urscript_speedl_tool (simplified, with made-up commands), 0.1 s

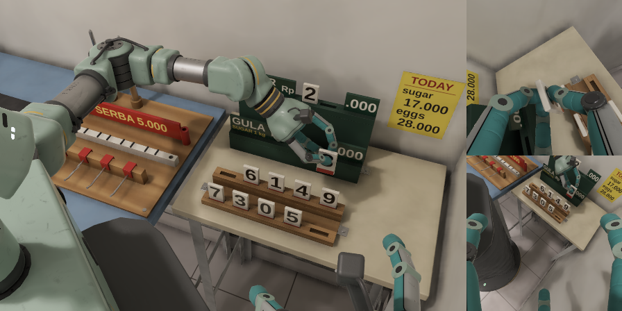R 86 422 176, -9 66 74, 97 21 -7, 142, tips 0 -82 147, 71 41 147, -71 41 147. L 162 660 598, 72 62 -31, -40 0 -92, 2, tips 0 13 146, 5 -5 144, -5 -5 145. Base. Camera 836, -4 74 67, 100 5 0

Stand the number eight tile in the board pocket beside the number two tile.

right: speedl(in_tool([0.000, 0.000, 0.000, 0.00, 0.00, 0.00]), a=5)
right: rq_move(0)
right: set_thumb([0.000, 0.000, 0.000])
right: set_index([0.000, 0.000, 0.000])
right: set_middle([0.000, 0.000, 0.000])
left: speedl(in_tool([0.054, -0.202, -0.110, -0.02, 0.00, 0.03]), a=5)
left: rq_move(210)
left: set_thumb([0.000, 0.000, 0.000])
left: set_index([0.000, 0.000, 0.000])
left: set_middle([0.000, 0.000, 0.000])
set_base([0.000, 0.000, 0.00])
